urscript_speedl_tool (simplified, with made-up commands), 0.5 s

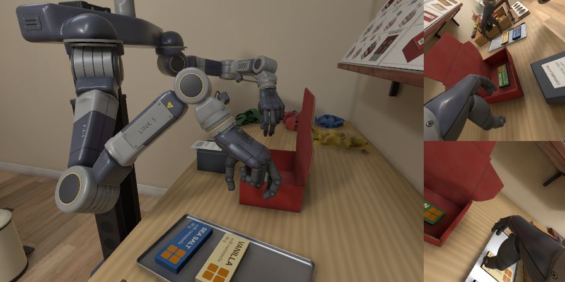R 77 262 431, 0 100 1, 94 0 -34, 60, tips 15 9 125, 24 84 126, 6 84 125, -10 40 66, -22 40 59. L 187 243 793, 0 100 0, -5 0 100, 59, tips 15 -10 124, 23 -84 125, 6 -84 125, -9 -41 66, -21 -39 60. Base. Camera 378, 0 34 94, 100 1 0

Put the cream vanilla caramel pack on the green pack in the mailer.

right: speedl(in_tool([-0.189, -0.035, 0.051, 0.00, -0.01, 0.24]), a=5)
right: rq_move(97)
right: set_thumb([0.000, 0.000, 0.000])
right: set_index([0.000, 0.000, 0.000])
right: set_middle([0.000, 0.000, 0.000])
right: set_ring([0.000, 0.000, 0.000])
right: set_little([0.000, -0.002, 0.001])
left: speedl(in_tool([0.000, -0.001, 0.000, 0.00, 0.00, 0.00]), a=5)
left: rq_move(98)
left: set_thumb([0.000, 0.000, 0.000])
left: set_index([0.000, 0.000, 0.000])
left: set_middle([0.000, 0.000, 0.000])
left: set_ring([0.000, 0.000, 0.000])
left: set_little([0.000, 0.000, 0.000])
set_base([0.000, 0.000, 0.000])
